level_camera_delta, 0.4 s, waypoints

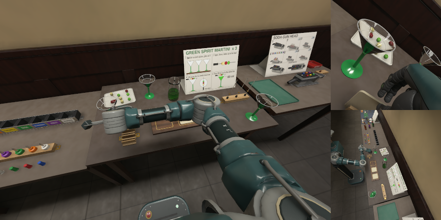R -205 489 343, -3 99 14, -20 -14 97, 8, tips 15 36 125, 24 60 125, 7 59 126, -10 40 66, -22 39 59. Base. Head -13 49. Camera 1414, 0 76 65, 100 0 0

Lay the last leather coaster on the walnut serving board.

R500510500500500500492t500503500i500492500m500496499r500500500l500500500 B501500500 E495496
